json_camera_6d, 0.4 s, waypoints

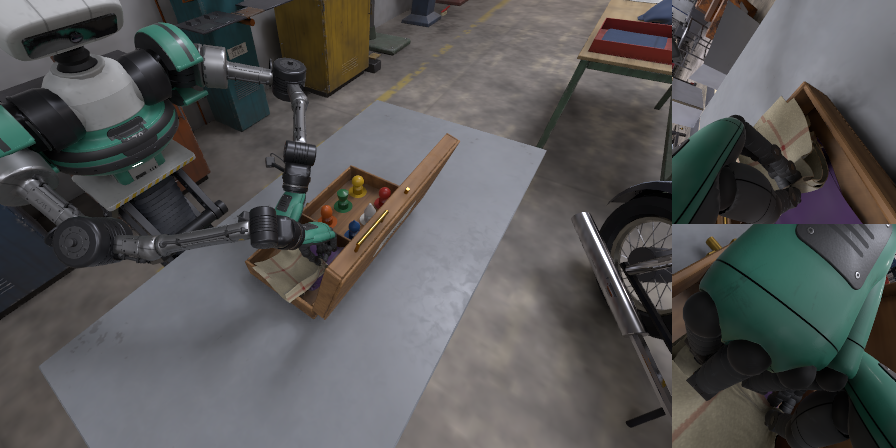R -36 81 752, 24 74 63, 60 -62 50, 0, tips 18 35 125, 23 50 126, 7 50 125, -11 43 56, -22 42 51. L -107 45 780, 25 74 63, 59 -63 51, 0, tips 15 -35 125, 23 -49 125, 8 -50 126, -10 -43 56, -22 -42 51. Base. Camera 681, -5 -66 -75
{"right": {"position": [-0.036, 0.081, 0.752], "rotation": [-0.765, -0.261, 0.589, 0.600, -0.623, 0.502], "gripper": 0.000, "thumb": [0.018, 0.035, 0.125], "index": [0.023, 0.050, 0.126], "middle": [0.007, 0.050, 0.125], "ring": [-0.011, 0.043, 0.056], "little": [-0.022, 0.042, 0.051]}, "left": {"position": [-0.107, 0.045, 0.780], "rotation": [-0.771, -0.246, 0.588, 0.588, -0.631, 0.506], "gripper": 0.000, "thumb": [0.015, -0.035, 0.125], "index": [0.023, -0.049, 0.125], "middle": [0.008, -0.050, 0.126], "ring": [-0.010, -0.043, 0.056], "little": [-0.022, -0.042, 0.051]}, "base": [0.000, 0.000, 0.000]}

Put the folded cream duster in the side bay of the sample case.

{"right": {"position": [-0.014, 0.082, 0.794], "rotation": [-0.763, -0.255, 0.594, 0.599, -0.623, 0.503], "gripper": 0.000, "thumb": [0.017, 0.054, 0.118], "index": [0.020, 0.039, 0.121], "middle": [0.006, 0.043, 0.121], "ring": [-0.011, 0.043, 0.055], "little": [-0.022, 0.042, 0.051]}, "left": {"position": [-0.085, 0.045, 0.823], "rotation": [-0.771, -0.246, 0.588, 0.587, -0.632, 0.506], "gripper": 0.000, "thumb": [0.016, -0.055, 0.118], "index": [0.022, -0.041, 0.122], "middle": [0.005, -0.039, 0.120], "ring": [-0.010, -0.043, 0.056], "little": [-0.021, -0.041, 0.051]}, "base": [0.000, 0.000, 0.000]}
